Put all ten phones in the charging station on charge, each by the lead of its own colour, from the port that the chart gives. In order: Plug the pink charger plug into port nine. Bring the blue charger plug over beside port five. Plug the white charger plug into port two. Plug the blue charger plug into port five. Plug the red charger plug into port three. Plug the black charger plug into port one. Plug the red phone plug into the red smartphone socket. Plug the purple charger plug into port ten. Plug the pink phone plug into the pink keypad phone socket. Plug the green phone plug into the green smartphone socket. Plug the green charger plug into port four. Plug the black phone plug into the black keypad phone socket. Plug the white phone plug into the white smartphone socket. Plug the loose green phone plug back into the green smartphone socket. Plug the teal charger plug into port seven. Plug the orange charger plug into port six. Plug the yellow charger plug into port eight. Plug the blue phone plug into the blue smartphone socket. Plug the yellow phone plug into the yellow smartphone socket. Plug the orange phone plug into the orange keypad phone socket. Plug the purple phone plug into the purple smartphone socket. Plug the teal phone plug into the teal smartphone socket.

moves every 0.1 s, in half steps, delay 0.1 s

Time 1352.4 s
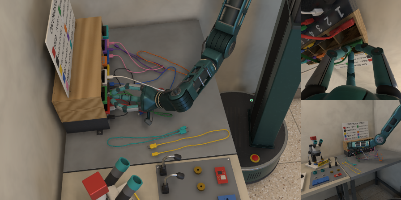C552 R456733434401496514496415448012t500490656i519511653m491505655e550708470

Rt500499496
Rt500499496
Rt500505494m508495494
Rt500510494m510494493
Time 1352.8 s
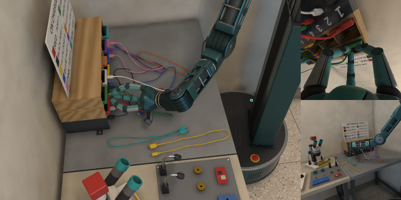C552 R456733434401496513496415448013t500487651i519511653m492505652e550708470

Rt500515495m511494492
hold
hold
Rm506496498
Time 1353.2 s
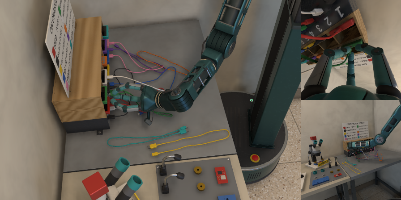C552 R456733434401496513496415448012t500491652i519511653m490506652e550708470

Rm511494497
hold
Rm514492493
hold
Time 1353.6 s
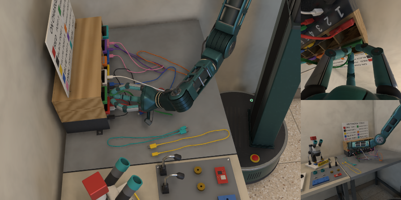C552 R456733434401496513496415448012t500493651i519511653m488507655e550708470

Rt500496502
Rt500493502
Rt500493502
Rt500498500
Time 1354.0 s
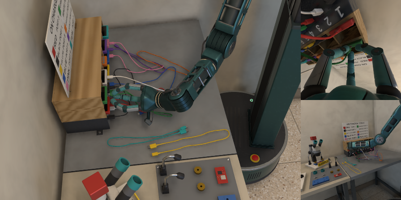C552 R456733434401496513496415448013t500483655i519511653m495503652e550708470

Rt500506498m508495496
Rt500514494
hold
Rt500511496
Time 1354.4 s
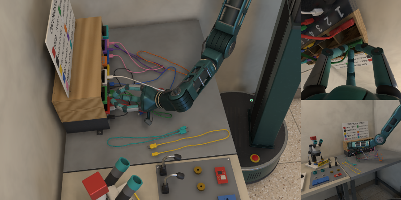C552 R456733434401496513496415448011t500483655i519511653m498501651e550708470

Rt500516494
Rt500522491
Rt500524489
Rt500526486
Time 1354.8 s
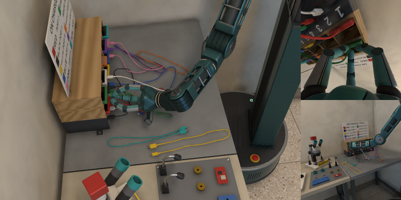C552 R456733434401496513496415448011t500486655i519511653m495503652e550708470

Rt500528483
hold
hold
hold
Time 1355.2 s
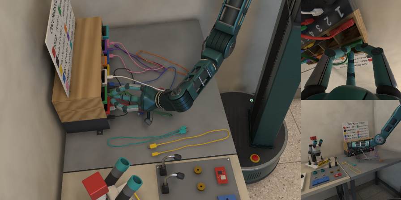C552 R456733434401496513496415448011t500494651i519511653m488507656e550708470

hold
hold
hold
Rt500478513
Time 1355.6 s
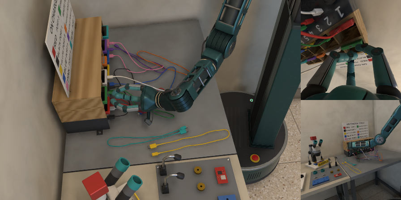C552 R456733434401496513496415448011t500514638i519511653m495503653e550708470

Rt500478514
Rt500486507
Rt500489504
Rt500489504
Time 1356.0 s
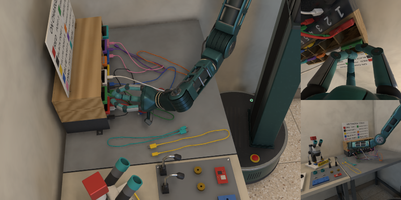C552 R456733434401496513496415448008t500509638i519511653m495503653e550708470

Rt500489505
Rt500490505
Rt500491505
hold
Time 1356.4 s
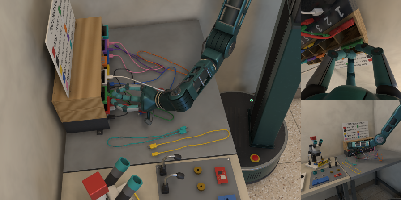C552 R456733434401496513496415448006t500506637i519511653m495503653e550708470

Rt500493505
hold
hold
hold
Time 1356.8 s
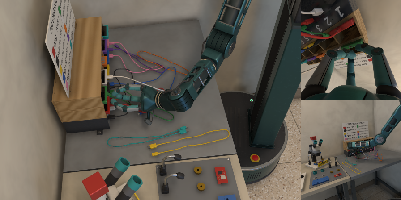C552 R456733434401496513496415448005t500505636i519511653m495503653e550708470

hold
Rt500493506
R504500501498500501500t500489512i492495500m493504500
R518498503489498501500t500478516i495497500m490506500
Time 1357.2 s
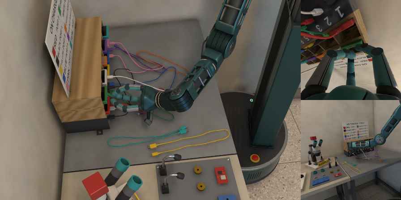C552 R456733434401496514497415448005t500505638i518510653m493504653e550708470

R530496504479494502500
R526496505459492505500
R515498504444490507500
R509500505438488505500
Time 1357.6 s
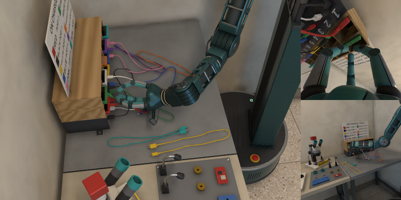C552 R461732434401496509501404473016t500484653i514508653m486508653e557715478

R507500504437488503500
R507498504437490503500
R507498504435492500500
R507500504436494499500
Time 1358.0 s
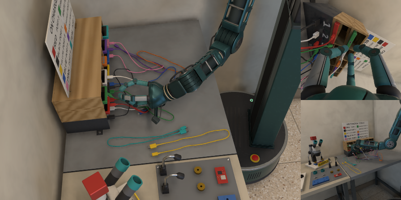C552 R463732435400498504503403526017t500483652i514508653m485509653e562719488

R505500505437494497500
R505500505437496497500
R504500507437498495500
R504500507438498493500
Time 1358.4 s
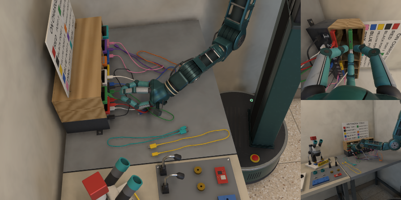C552 R464732436400502502499422563017t500483652i514508653m485509653e565721495

R502500507438500493500
R502502509436502490500
R499502512440502491500
R493502519450502492500
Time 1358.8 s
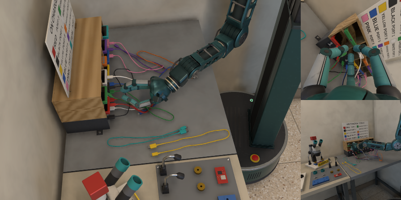C552 R464732438400510500496458591017t500483652i514508653m485509653e568722500

R490504522464502494500
R494504515480502496500
hold
hold
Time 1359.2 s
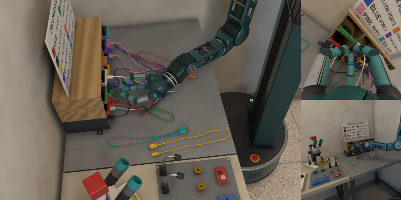C552 R463733441401513499496475597017t500483652i514508653m485509653e569723502

hold
hold
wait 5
R488510505500504494500
R476520510502508486500
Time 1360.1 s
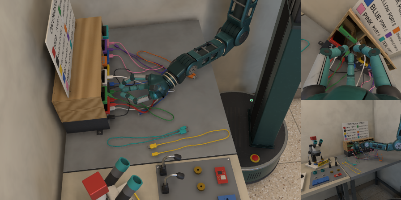C552 R462734441401514500497475597017t500483652i514508653m485509653e569723501

R471526513502510484500
R473528513502510484500
R475526514502510484500
R475526514502510484500
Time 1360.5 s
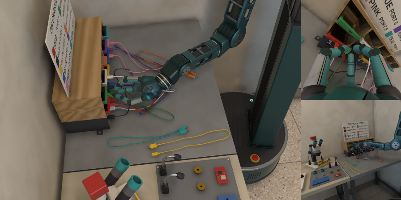C552 R456740444404526508501473596017t500483652i514508653m485509653e564722498

R478524511501506490500
R483522508
R492516506
hold
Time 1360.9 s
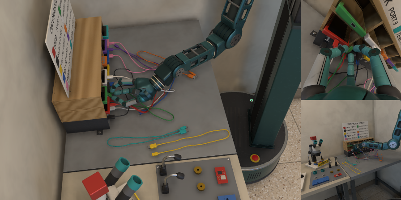C552 R453745446405530511502473596017t500483652i514508653m485509653e561721496

hold
hold
hold
hold
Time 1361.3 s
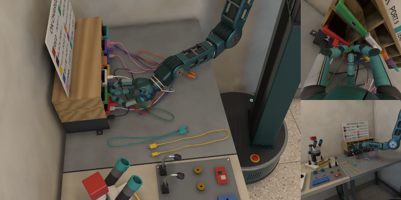C552 R453745446405530510502473596017t500483652i514508653m485509653e561721497

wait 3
R496506501498494499500
R493510504494490498500
R494512507492488500500
R494512507494490500500
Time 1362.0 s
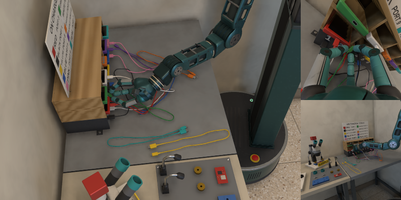C552 R452746446405531505497475597017t500483652i514508653m485509653e561721498

R495510505496494501500
R493508502
R494506500
R494506500
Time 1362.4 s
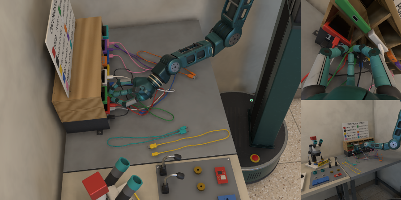C552 R451748447405530500494478597016t500484652i514508653m485509653e561721499

hold
Rt500499501
hold
hold
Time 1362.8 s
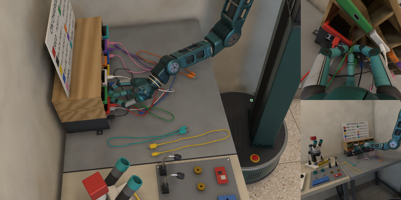C552 R451748447405530500493478597017t500483653i514508653m485509653e560721499

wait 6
Rt500500499
hold
R498502501
hold
R498502499
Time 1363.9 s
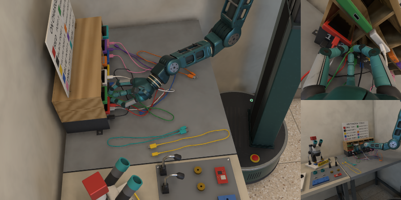C552 R451748447405530500493478597017t500483652i514508653m485509653e560721499

hold
Rt500501501m501499500
Rt500506501m505497500
Rt500506501
Rt500507500m506497499
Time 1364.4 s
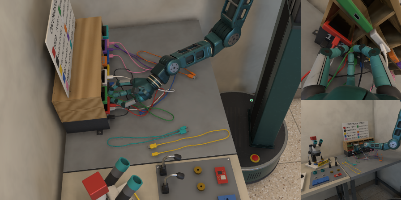C552 R451749447405530500493478597013t500486653i514508653m488507653e560721498

Rm507496498
Rt500506498m507496497
Rt500508497m508495497
Rt500509496m509495495
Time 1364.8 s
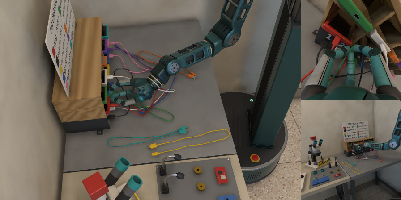C552 R450749447405530501494478597008t500491653i514508653m491505653e560721498

Rt500509495m510494494
Rt500510495
Rt500510494m510494494
hold
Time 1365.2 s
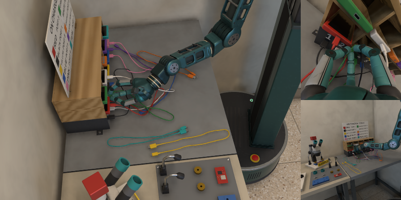C552 R450749447405530501494478597007t500491653i514508653m491505653e560721498

hold
R502500501
R517492499502498501500
R535482495504494501500
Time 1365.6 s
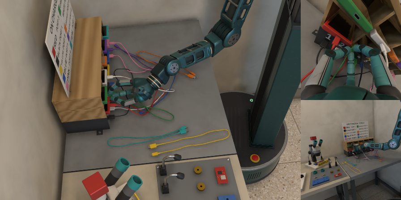C552 R452748447405530500493477597007t500492652i514508653m491505653e561721499

R541468489511490499500t500501500m506496497
R535456485517486499500m509495495
R522444481521484498500t500501500m510494494
R510442478523482498500t500503499
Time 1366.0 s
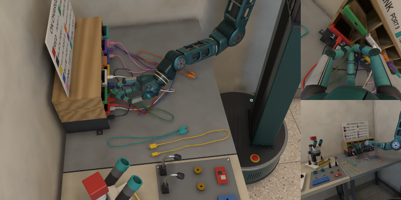C552 R459741444405531495485469594008t500490653i514508653m491505653e565722500

R496442476523484498500t500505498m510494494
R488446476521488498500t500507496
R477458477516494496500
R470472481509498498500
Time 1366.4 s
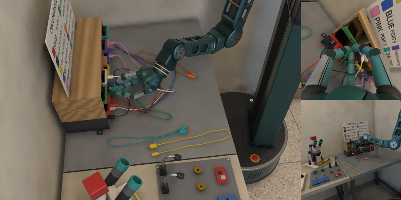C552 R458729439406533491475455586007t500490653i514508653m492504652e558720495

R476488489
hold
hold
hold
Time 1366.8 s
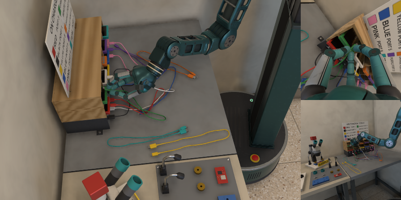C552 R454727437406534491475453585007t500490653i514508653m492504652e555719493

hold
hold
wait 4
Rt500503499i498499500m503498499
Rt500504499m505497498
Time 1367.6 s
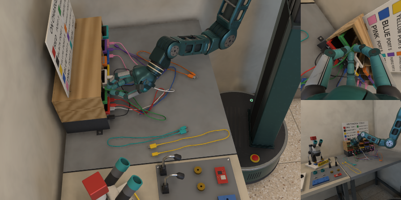C552 R454727437406534491475453585007t500490653i514508653m492504652e555719493

Rt500506498m507496497
Rt500509497m509495495
Rt500510495m510494494
Rt500511494
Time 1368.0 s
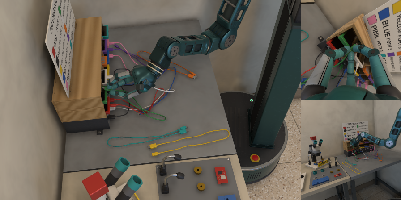C552 R454727437406534491475453585006t500490654i513507653m492505653e555719493

hold
hold
hold
R504498499501500498500
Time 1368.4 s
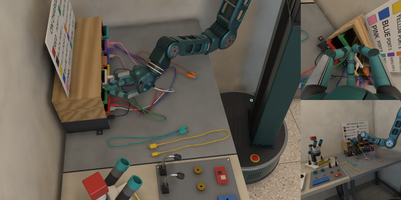C552 R454727437406534491475453585005t500491653i513507653m492505653e555719493

R506496500
R496494499500498500500
R486494498
R486490498500500500500
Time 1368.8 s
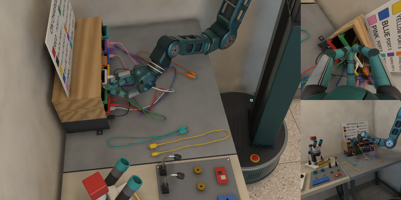C552 R454726437407534490474453584005t500491653i513507653m492505653e554718493

R496488501
R502486501
R504486501
R502486501
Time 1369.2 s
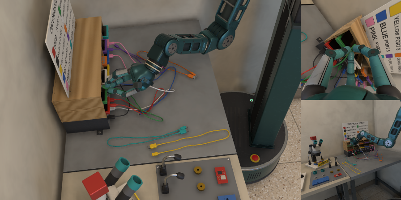C552 R453724437407535491474453584005t500491653i513507653m492505653e553718492

R502486501
R500488500
R500488500
R500490500
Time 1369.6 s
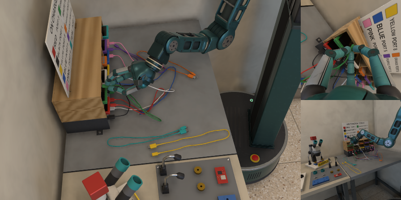C552 R453721437407535491474453584005t500491653i513507653m492505653e553718492

hold
hold
hold
hold
hold
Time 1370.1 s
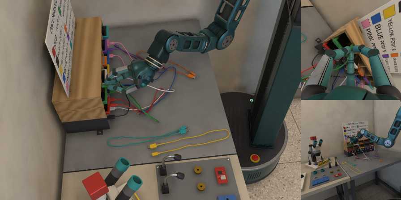C552 R453720437407535491474453584005t500491653i513507653m492505653e552718492

R502498501
hold
hold
hold
Rt500500499i495497500m503498498
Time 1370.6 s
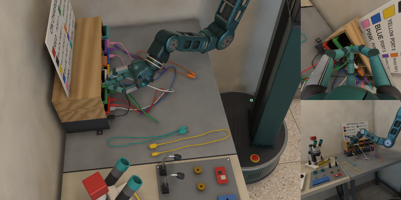C552 R453720437407535491474453584005t500491653i513507653m492505653e553718492

Rm505497496
Rt500501499m507496496
R500500500t500504498m509495494
Rt500507498m510494494
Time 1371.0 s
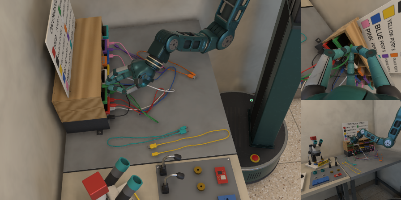C552 R453720437407535491474453584003t500489653i508505653m492505652e553718492

Rt500509497
hold
hold
hold
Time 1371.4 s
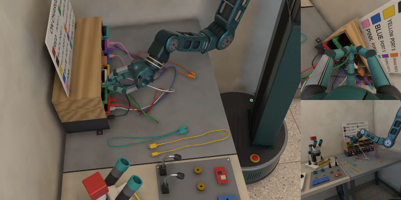C552 R453720437407535491474453584002t500490653i508505653m492505652e553718492

R504502501
R506504500
R506504500
hold
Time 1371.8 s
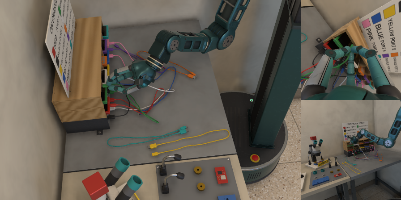C552 R454721437407535491474453584002t500491653i508505653m492505652e553718492

hold
hold
R520504504
R538510505499500502500
R545526502498500508500
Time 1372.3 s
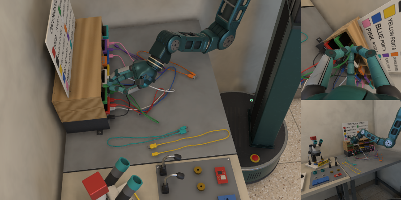C552 R457722438407535491474453584002t500491653i508505653m492505652e557719494

R536538498499500510500
R516544494
R498540493
R491526495
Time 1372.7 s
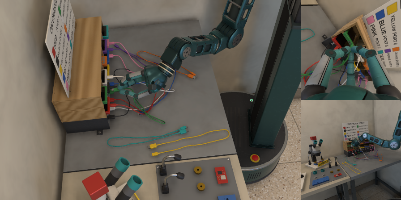C552 R462730437405530491477452585002t500491653i508505653m492505652e563721497

hold
R500500500
hold
hold
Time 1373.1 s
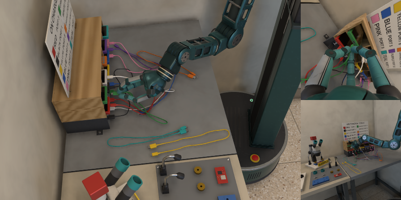C552 R462731437405530491477452585002t500491653i508505653m492505652e562721497

hold
hold
hold
hold
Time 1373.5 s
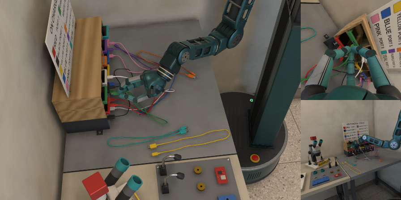C552 R462731437405530491476452585002t500491653i508505653m492505652e562721497

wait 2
R490500499504496501500
R484500498508492502500
R486500498
hold
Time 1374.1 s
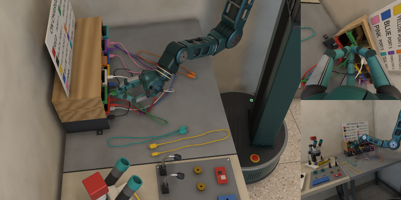C552 R460731436405529488474449582002t500491653i508505653m492505652e561721496

hold
R502500501
R502500501500498500500
hold
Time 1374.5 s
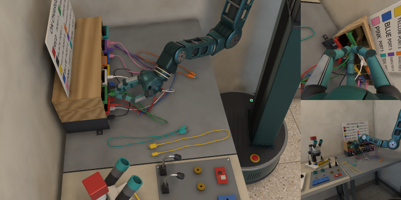C552 R459731436405530488474449582002t500491653i508505653m492505652e561721496

hold
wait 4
R498502501
R495502503502500501500
R493500502
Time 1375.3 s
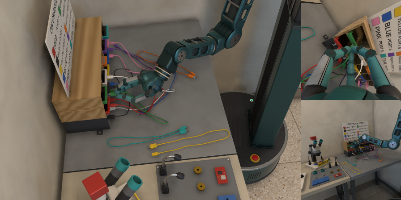C552 R459732436405530487473449582002t500491653i508505653m492505652e560721496

R493500502
R496500501
R496502499
hold
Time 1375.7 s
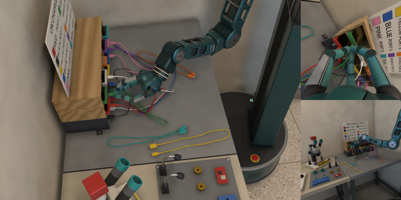C552 R458732437405529488473448581002t500491653i508505653m492505652e560720496

R498500501
R498498501
R496496501
hold
